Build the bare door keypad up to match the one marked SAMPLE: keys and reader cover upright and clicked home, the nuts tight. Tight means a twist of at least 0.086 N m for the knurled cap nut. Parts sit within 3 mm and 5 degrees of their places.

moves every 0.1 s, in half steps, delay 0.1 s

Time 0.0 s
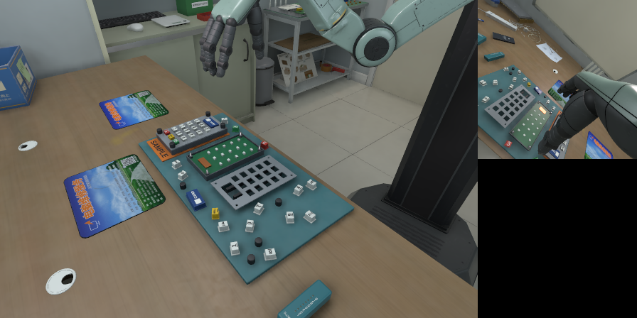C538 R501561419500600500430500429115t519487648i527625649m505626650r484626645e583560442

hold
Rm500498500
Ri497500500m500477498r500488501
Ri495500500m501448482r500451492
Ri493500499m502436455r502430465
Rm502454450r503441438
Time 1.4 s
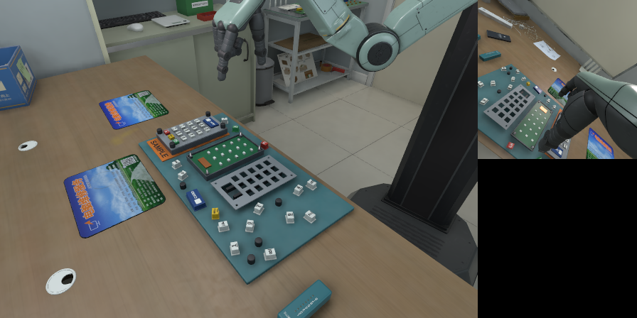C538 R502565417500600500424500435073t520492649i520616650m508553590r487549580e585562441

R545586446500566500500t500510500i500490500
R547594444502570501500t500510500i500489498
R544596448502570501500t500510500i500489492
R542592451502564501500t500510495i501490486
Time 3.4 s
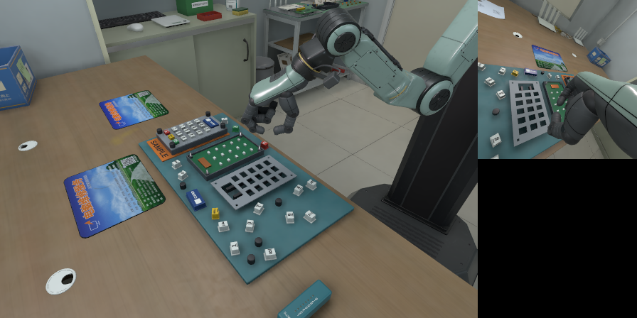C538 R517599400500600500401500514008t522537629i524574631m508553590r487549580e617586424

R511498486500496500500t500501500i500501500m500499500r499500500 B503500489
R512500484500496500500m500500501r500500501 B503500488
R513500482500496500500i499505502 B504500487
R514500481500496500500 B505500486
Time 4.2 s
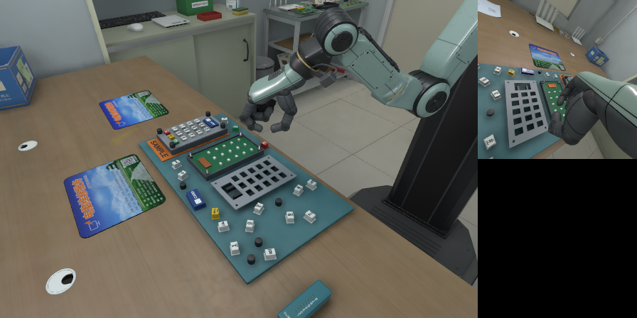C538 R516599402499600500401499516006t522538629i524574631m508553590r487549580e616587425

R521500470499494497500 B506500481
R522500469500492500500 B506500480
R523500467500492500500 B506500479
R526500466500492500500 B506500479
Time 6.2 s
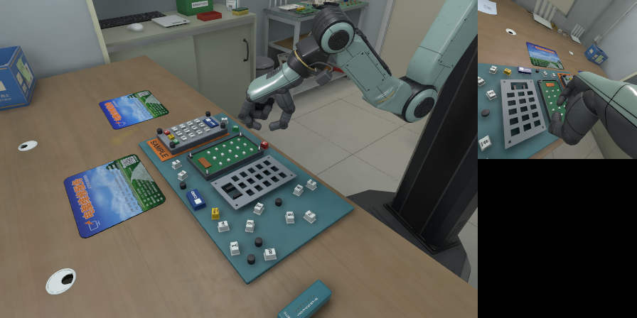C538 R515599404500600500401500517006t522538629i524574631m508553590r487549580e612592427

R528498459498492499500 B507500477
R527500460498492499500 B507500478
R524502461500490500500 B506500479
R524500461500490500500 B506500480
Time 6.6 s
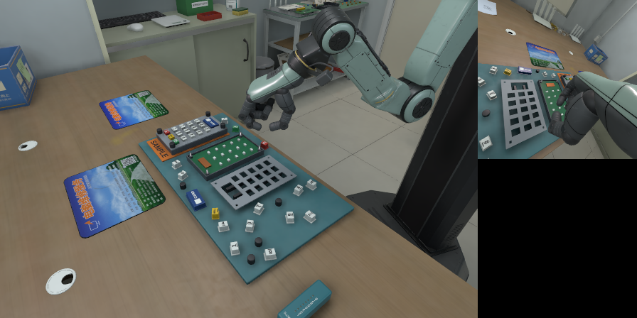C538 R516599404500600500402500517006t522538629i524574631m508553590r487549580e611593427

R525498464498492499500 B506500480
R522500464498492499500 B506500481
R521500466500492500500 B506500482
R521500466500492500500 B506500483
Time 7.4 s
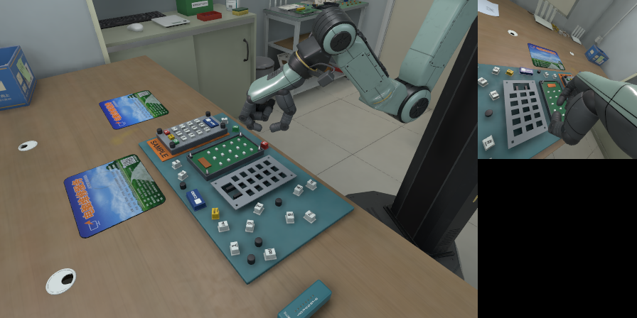C538 R516599403500600500401500517006t522538629i524574631m508553590r487549580e609594429

R514500473500494500500 B504500488
R513500475500494500500 B504500489
R514500478498494499500 B503500491
R512500481 B502500492
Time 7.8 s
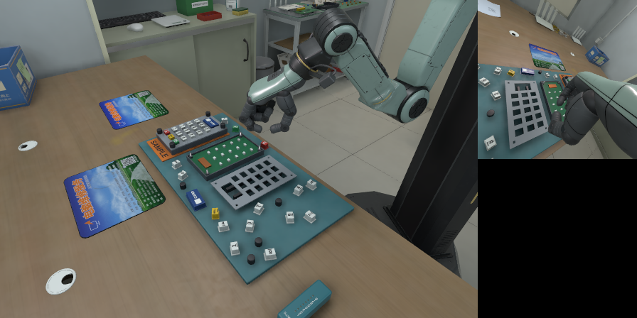C538 R516599401499600500401499516006t522538629i524574631m508553590r487549580e609594429

R511498483500496500500 B502500493
R508500486 B502500494
R506502487500498500500 B502500495
R505500489500498500500 B501500496
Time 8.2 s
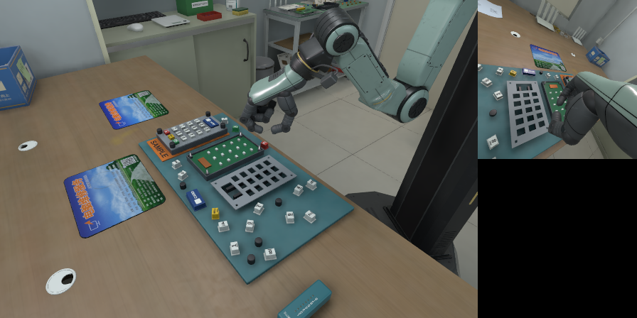C538 R516599400500600500401500515006t522538629i524574631m508553590r487549580e609594430

R505500492500498500500
R504500493500498500500
R503500495
R500500496
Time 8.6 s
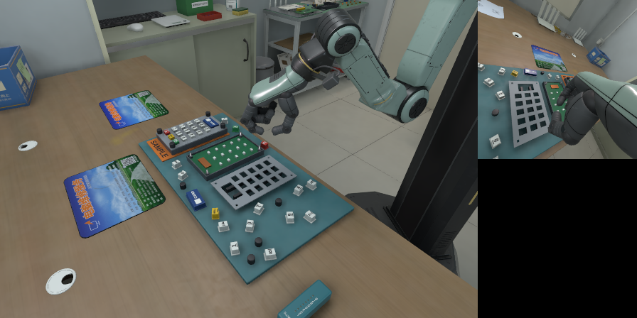C538 R517599399499600500401499514006t522538629i524574631m508553590r487549580e609594430

hold
hold
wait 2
R500502500e505494503
Re510488506
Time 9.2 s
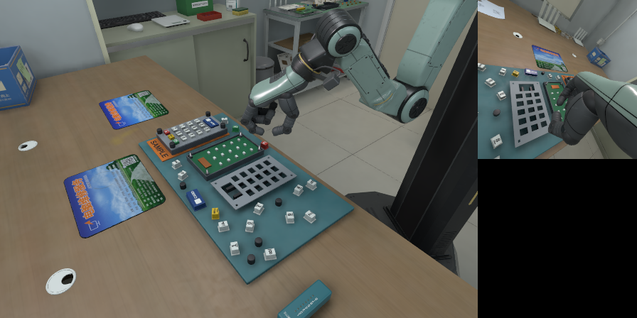C538 R517599399500600500401499514006t522538629i524574631m508553590r487549580e609594429

Re515480507
Re516476508
Re518472509
Re520468510
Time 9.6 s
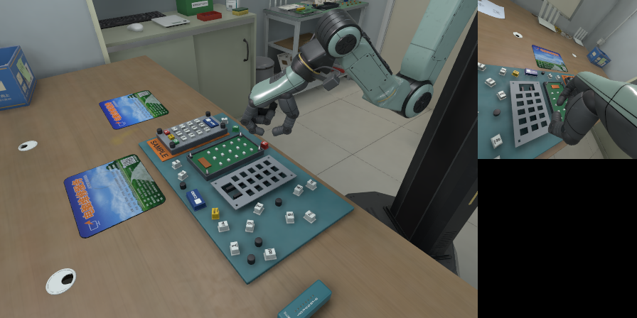C538 R517599399500600500401500514006t522538629i524574631m508553590r487549580e611590431

Re521464511
Re520464510
Re520464510
Re518466509
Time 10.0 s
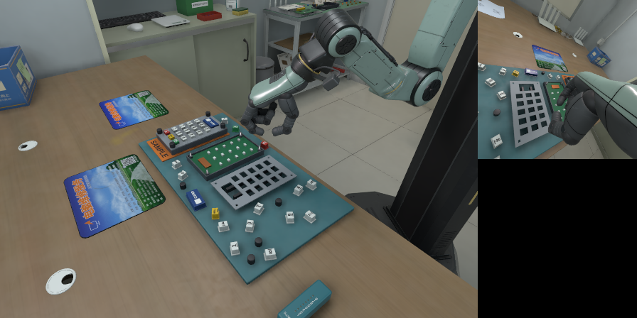C538 R517599399500600500401500514006t522538629i524574631m508553590r487549580e615582433

Rt500501500e515470507
R500500500e510474506
R500498500e508480505
Re505486503
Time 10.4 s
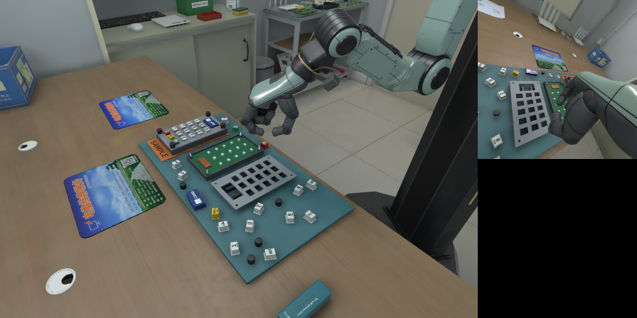C538 R517599399500600500401500514006t522539629i524574631m508553590r487549580e618576434

hold
hold
hold
hold
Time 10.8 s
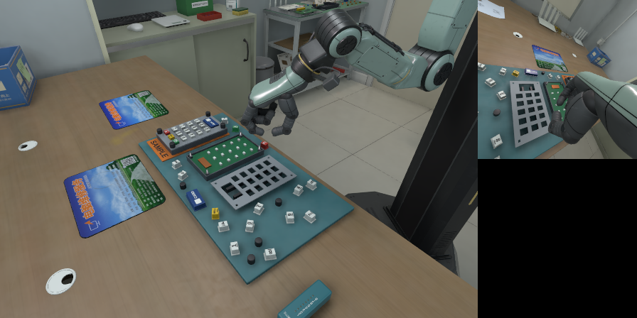C538 R517599399500600500401500514005t523539629i524574631m508553590r487549580e619574435

R501498498
R506498494500504500500
R513500487500512500500
R524500473500524500500
R534502460500534500500
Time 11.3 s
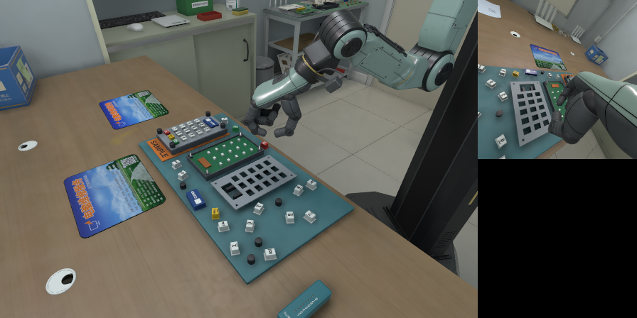C538 R519599396499600500402499521005t522539629i524574631m508553590r487549580e619574434

R540510452500540500500
R543524449501542498500
R544540448499542497500
R543552449499540497500
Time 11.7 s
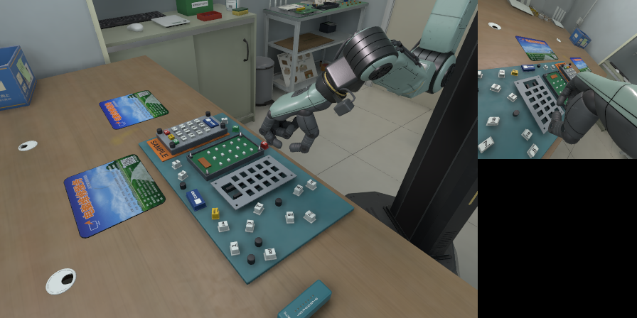C538 R528603386499600500413499550005t522539629i524574631m508553590r487549580e618573430

R534556460501532498500
R522552472500524500500
R513542487498512499500
R504526498
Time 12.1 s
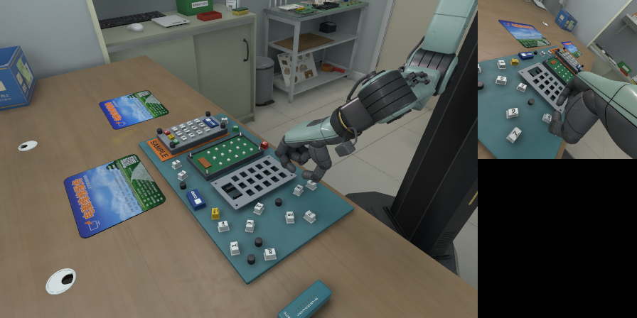C538 R534615378499600501426499568005t522539629i524574631m508553590r487549580e616572424

R500514500
hold
R500500500
hold
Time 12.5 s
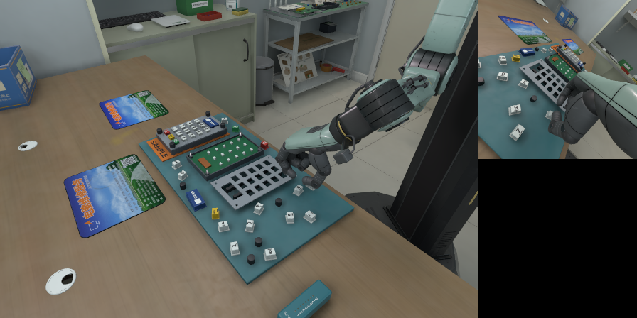C538 R534617377500600500426500568005t522539629i524574631m508553590r487549580e616572424

hold
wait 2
R503512507501502498500
R506524513
R504530509
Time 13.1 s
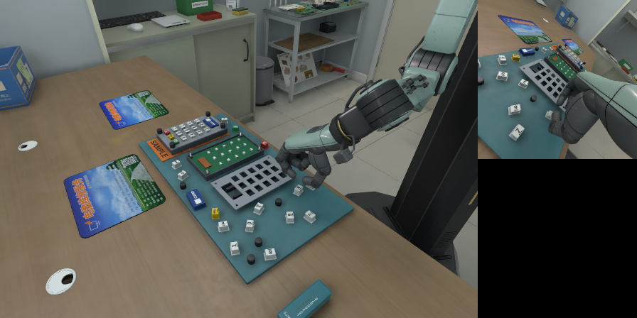C538 R535618378500600500427500568005t522539629i524574631m508553590r487549580e616572425

R502528504
R502522501
R500518500
hold
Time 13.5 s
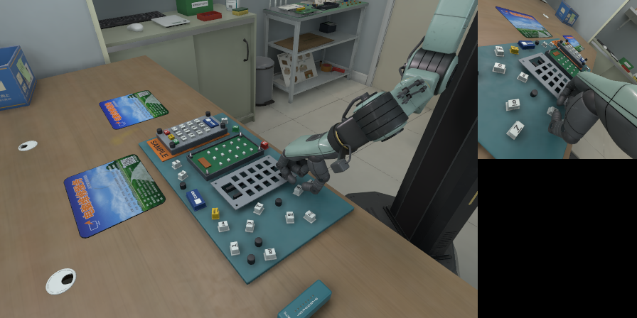C538 R535624379500600500427500568005t522539629i524574631m508553590r487549580e617573426

R500502500
hold
hold
Rt500501500i500498500
Rt500504500i501495500
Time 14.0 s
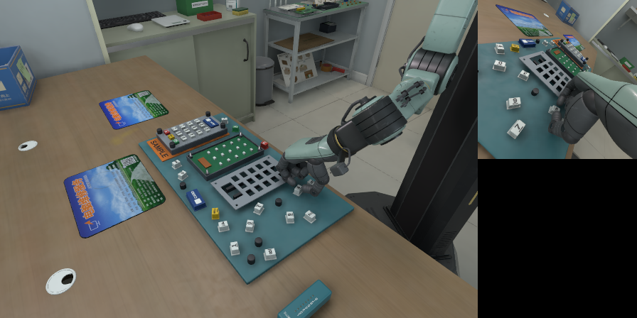C538 R535625379500600500427500568005t522539629i524574631m508553590r487549580e617573426

hold
Rt500504500i501495500
Rt500503500i500495500
Rt500499499i500498499r500500499
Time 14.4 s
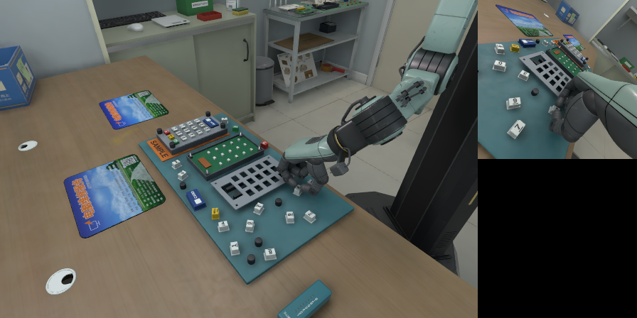C538 R535625379500600500427500568000t522542629i525570631m508553590r487549580e617573426

Rt500502497i500496497m500500497r500500497
Rm500499496r500500496
R500498500t501505498i501496498
R500488500m500500496r500500497
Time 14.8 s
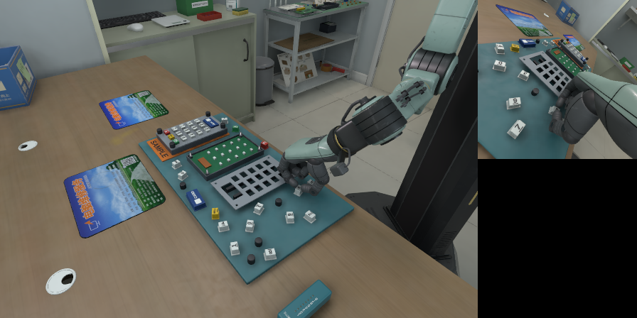C538 R535625379500600500427500568001t522541628i524569631m508552587r487549577e617573426

R499478502m500500496r500500497
R494470506500496500500i500496498m500500496r500500497
R487466513500490500500t500505498m500500496r500500497
R470476533500474500500m500500496r500501497
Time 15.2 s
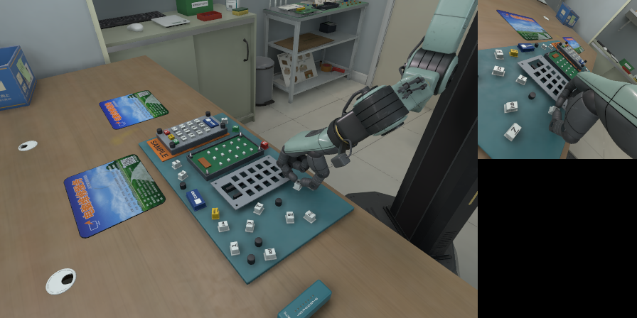C538 R534620380500600500425500567000t522541629i525569631m508552582r487549573e617573426

R450488554500458500500
R443496566500450500500m500501497r500501497
R443498566499448502500
R445500562501452503500
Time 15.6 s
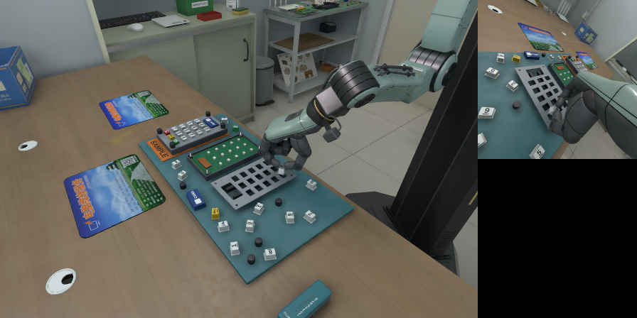C538 R524618392501600500408501539001t522541629i524569631m508553578r487550570e621574433

R447502559501456503500r500501499
R449500555499456502500
R450500554499458502500
R451500552501460503500
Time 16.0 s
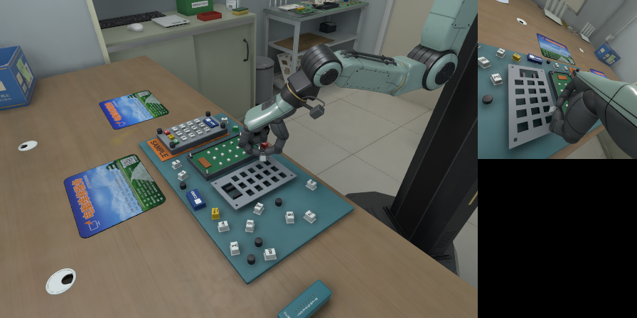C538 R513618405501600500400501505001t522541629i524569631m508553577r487551568e622574437

R454500551501460503500
R453500553499460502500
R452500555499460502500
R449500555499458502500
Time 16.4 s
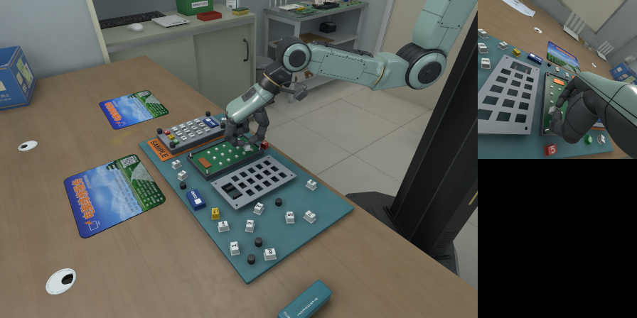C538 R502618417501600500403501474001t522541629i524569631m508553577r487551568e616574438

R451500552500460500500
R464502539500470500500
R480504525500482500500
R493504512502492501500
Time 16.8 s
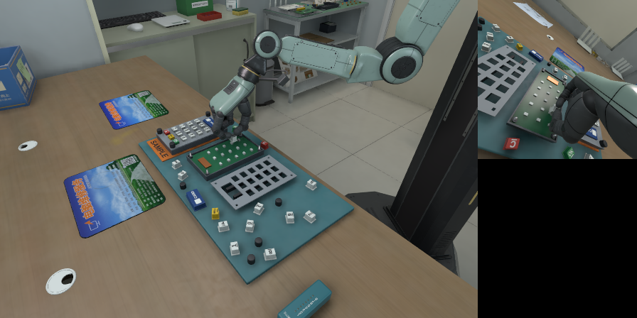C538 R493618427501600500413500450001t522541629i524569631m508553577r487551568e603571441

R498502503
R501504498
hold
hold
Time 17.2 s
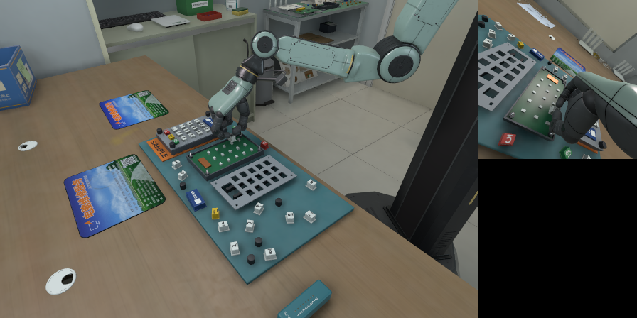C538 R493619427500600500414500448001t522541629i524569631m508553577r487551568e601571442

hold
R500500500
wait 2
R498504499498502499500
R497510498498504496500
R498510499
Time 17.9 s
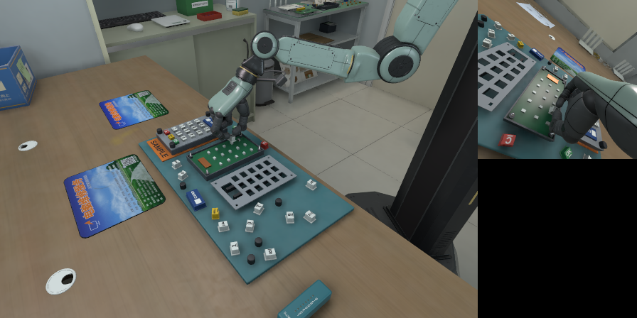C538 R492620427500600500414500449001t522541629i524569631m508553577r487551568e601571442

R500508500499502497500
R500508500
R500508500
R500510500
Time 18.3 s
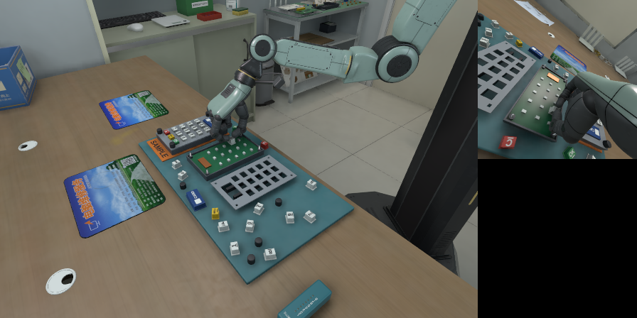C538 R492621427503600499413502450001t522541629i524569631m508553577r487551568e600570442

R500512500
R500514500
R500518500
hold
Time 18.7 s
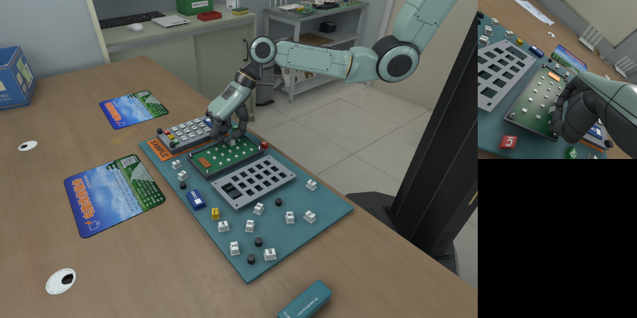C538 R492623427502600499413501450001t522541628i524569631m508553577r487551568e600570442

hold
R500508500t501504499i501497499
R500502500t500501500i500499500
R500500500t500499500i500501500
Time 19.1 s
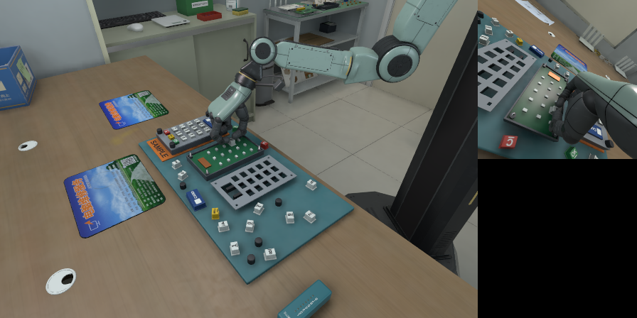C538 R492623427502600499413501450001t522541628i524569630m508553577r487551568e600570442

R500496500
R500490500t500499500i500502500
R500486500t500497500i499504500m500499504r500499504
R501486498t500498500i499504500m500500507r500499506
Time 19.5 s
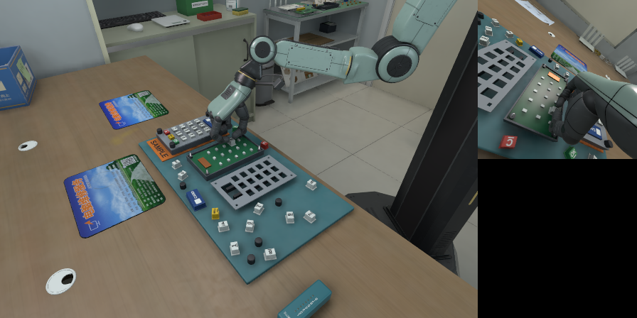C538 R492622427502600499413502450003t522540628i524570630m508553577r487551568e600570442

R501488491t500499501m500499509r500498508
R502492463500506500500m500500507r500499506
R504496429502510501500m500499504r500499505
R507498398502514501500m500500503
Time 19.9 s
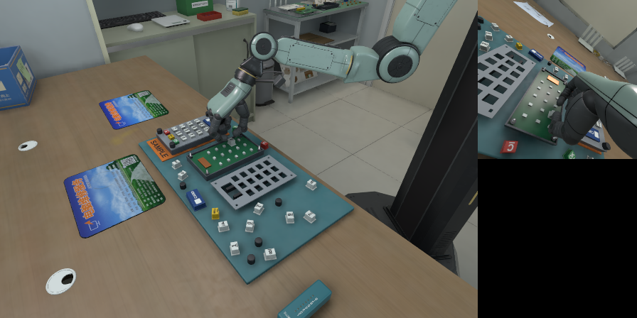C538 R492619424502600499412502452006t522538628i524574631m508552586r487549576e601570441

R508498378499516502500r500500502
R509500372499516502500m500501502
R508500370501518503500
R508498370499518502500
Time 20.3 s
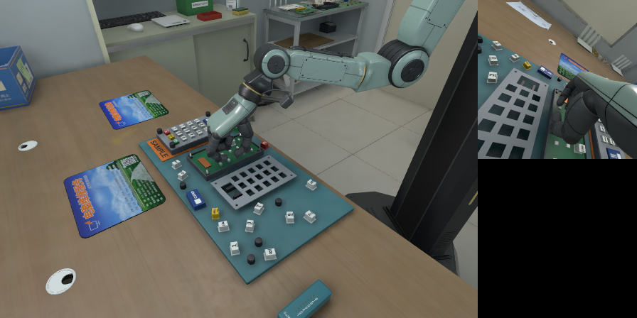C538 R494619398502600500407502463006t522538629i524574631m508552589r487549579e602571434

R509498372499518502500
R508500370499518502500
R509500369499516502500
R508500370499516502500
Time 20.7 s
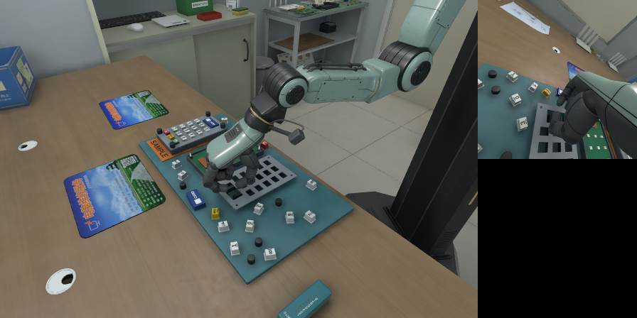C538 R495619370501600500403501476006t522538629i524574631m508553589r487549580e598568423

R508500378499518502500
R507506401500514500500
R506512433500508500500
R503512469499504502500
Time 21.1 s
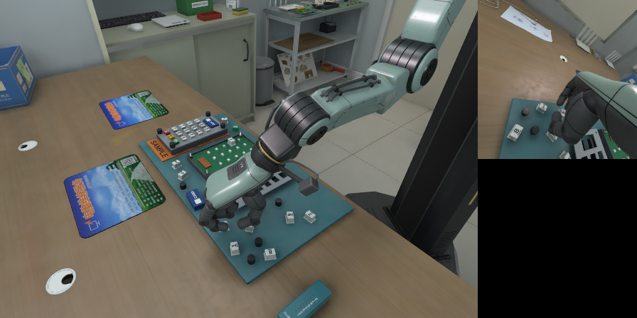C538 R496620343500600501401500489006t522538629i524574631m508553589r487549580e591561407

R501510491
R500506500
R499502502
hold
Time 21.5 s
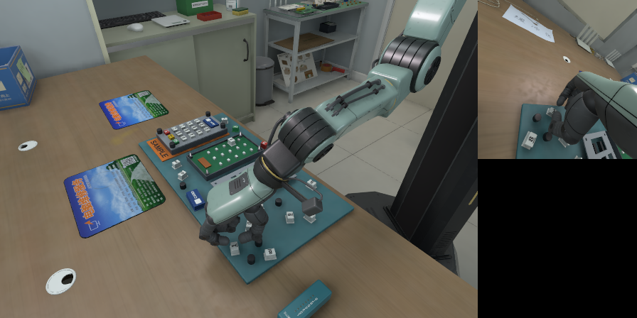C538 R496622339500600500400500490006t522538629i524574631m508553589r487549580e590560404

hold
R500500500
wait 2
R500512500
R502522501499500497500
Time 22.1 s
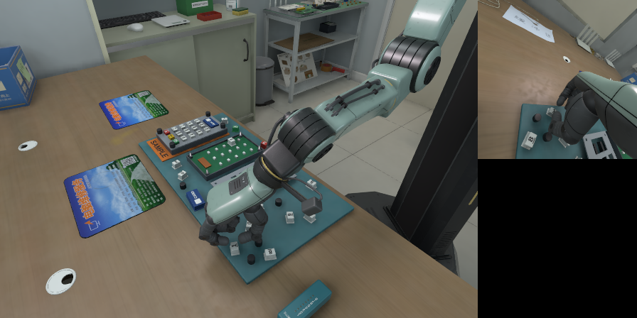C538 R496622339500600500400500490006t522538629i524574631m508553589r487549580e590560404

R502516501
hold
hold
hold
hold
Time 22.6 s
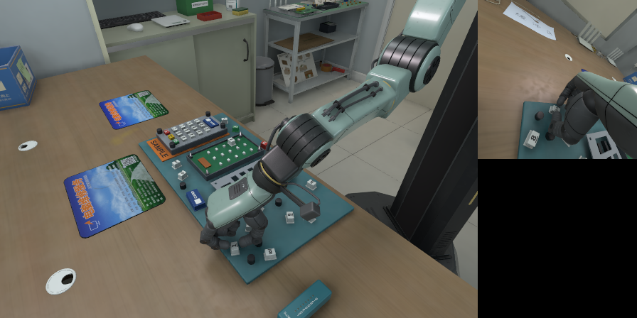C538 R496625339501600500400501490006t522538629i524574631m508553589r487549580e589559404

Rt500503500i500497500
Rt500505500i500495500
hold
Rt500503500i500495500
Rt500498500i500499500
Rt501501498i501497498m500500499r500500499
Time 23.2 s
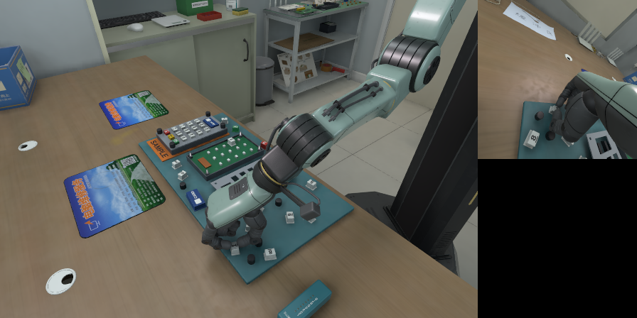C538 R496625339501600500400501490000t522542629i524570631m508553589r487549580e589559404

Rt501503497i501496497m500499496r500500496
Rt501505498i501495498
R500494500m500500496r500500496
R500484500m500500496r500500497
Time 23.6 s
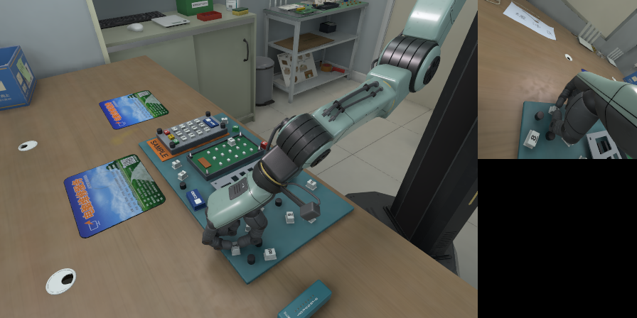C538 R496625339501600500400501490000t522541628i525569630m508552586r487549576e589559404

R499472506m500500496r500500497
R497466512500498500500m500500496r500500497
R493470538500492500500m500500496r500501497
R486484576502484501500
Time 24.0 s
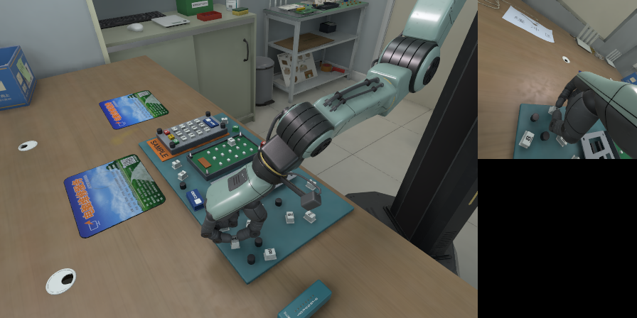C538 R496620340501600500401500490000t522541629i525569631m508552581r487549573e590560405

R481494606500480500500m500501497r500501497
R478498618500478500500
R477500620500476500500
R478502618500474500500m500501499r499501499
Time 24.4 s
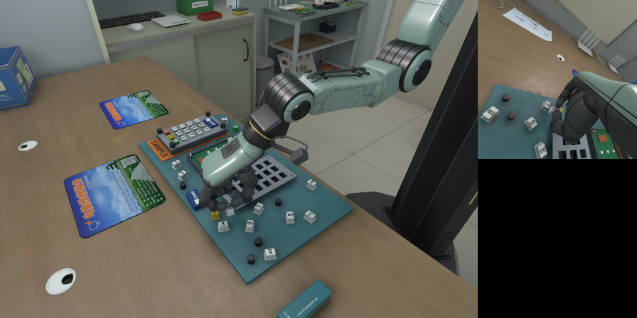C538 R493618361500600500403500476001t522541629i525569631m508553578r487550569e594566418

R480502619500476500500
R479500621500476500500
R479500614500478500500
R482504597501480498500
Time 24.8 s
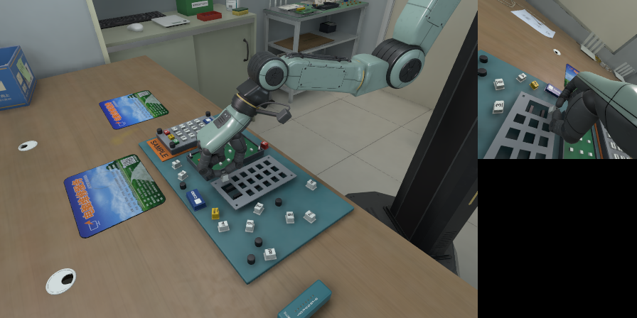C538 R488618388500600499410499457001t522541629i525569631m508554577r486551568e596568430

R488506568503486499500
R494506532
R497506508
R499504502
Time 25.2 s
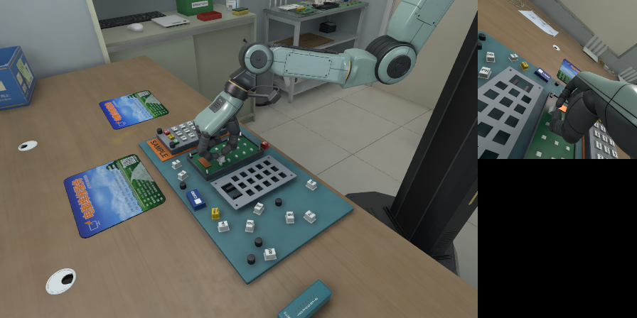C538 R486619403500600500415500448001t522541629i525569631m508554577r486551568e594568435

hold
hold
R499506497503500499500
R499510497506502499500
